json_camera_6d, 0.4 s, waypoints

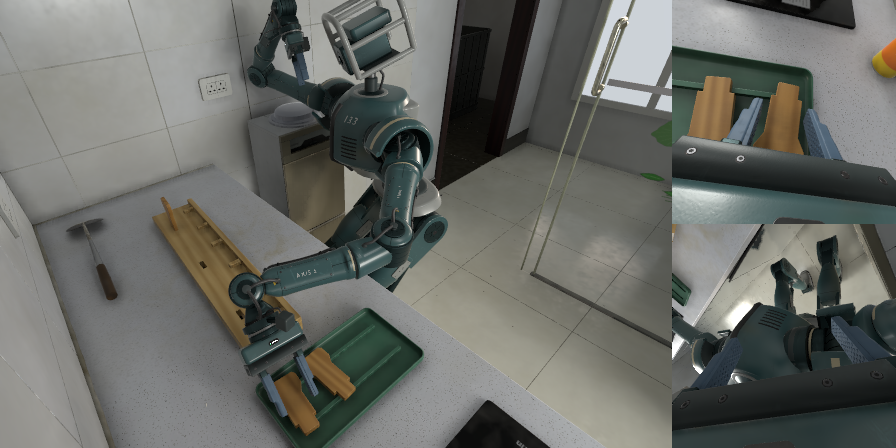R -104 -457 1196, 25 94 25, -18 -21 96, 110. L -68 305 665, 45 89 -12, -81 35 -46, 52. Base. Camera 1057, -3 -81 -58
{"right": {"position": [-0.104, -0.457, 1.196], "rotation": [-0.951, 0.285, -0.119, -0.183, -0.208, 0.961], "gripper": 0.110}, "left": {"position": [-0.068, 0.305, 0.665], "rotation": [0.368, -0.302, -0.880, -0.814, 0.353, -0.461], "gripper": 0.052}, "base": [0.000, 0.000, 0.000]}

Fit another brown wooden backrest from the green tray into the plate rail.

{"right": {"position": [-0.103, -0.457, 1.196], "rotation": [-0.951, 0.285, -0.119, -0.183, -0.208, 0.961], "gripper": 0.110}, "left": {"position": [-0.068, 0.319, 0.674], "rotation": [0.368, -0.301, -0.880, -0.815, 0.351, -0.461], "gripper": 0.052}, "base": [0.000, 0.000, 0.000]}
